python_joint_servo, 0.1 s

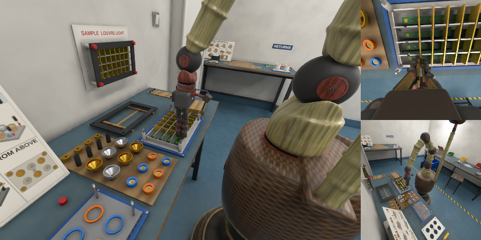R joints -8 -5 45 116 1 24 -2, 391 50 46, 0 0 -100, 16 -99 0, 2. Torso joints 136. Base. Camera 149 530 412, 41 -76 -50, -86 -50 7
arm.servo_j([-0.133, -0.091, 0.784, 2.026, 0.011, 0.420, -0.035])
arm.gripper.move(0.002)
torso.move(0.136)
base.move(0.000, 0.000, 0.000)

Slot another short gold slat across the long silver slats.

arm.servo_j([-0.133, -0.089, 0.784, 2.025, 0.011, 0.421, -0.034])
arm.gripper.move(0.017)
